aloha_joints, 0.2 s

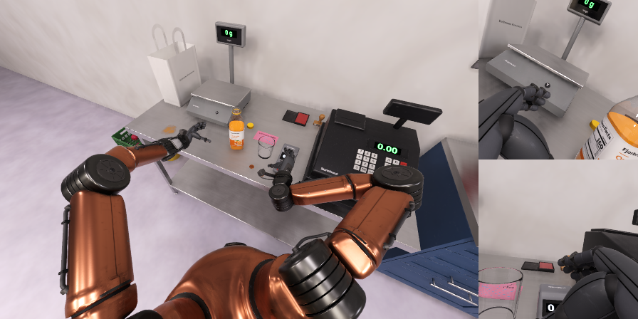R joints -105 -66 -128 144 -10 -100 -22, 443 -328 113, 83 -5 -56, 27 -84 47, 81, tips 13 -10 103, 18 89 104, 3 90 105, -11 90 102. L joints 3 70 11 68 -88 -33 117, 670 -76 135, -4 -96 -28, -100 3 4, 81, tips 13 25 95, 18 -104 94, 3 -105 96, -11 -105 93. Torso joints 195. Camera 53 -24 678, 60 -20 -78, -31 -95 0
[0.061, 1.227, 0.192, 1.187, -1.536, -0.579, 2.046, 1.00, 0.013, 0.025, 0.095, 0.018, -0.104, 0.094, 0.003, -0.105, 0.096, -0.011, -0.105, 0.093, -1.829, -1.160, -2.231, 2.507, -0.183, -1.744, -0.379, 1.00, 0.013, -0.010, 0.103, 0.018, 0.089, 0.104, 0.003, 0.090, 0.105, -0.011, 0.090, 0.102, 0.195]

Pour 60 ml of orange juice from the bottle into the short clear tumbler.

[0.016, 1.342, 0.147, 0.976, -1.668, -0.662, 2.197, 1.00, 0.013, 0.026, 0.094, 0.018, -0.104, 0.094, 0.003, -0.104, 0.095, -0.011, -0.106, 0.092, -1.859, -1.276, -2.352, 2.491, -0.344, -1.884, -0.435, 1.00, 0.013, -0.010, 0.103, 0.018, 0.089, 0.104, 0.003, 0.090, 0.105, -0.011, 0.090, 0.102, 0.194]
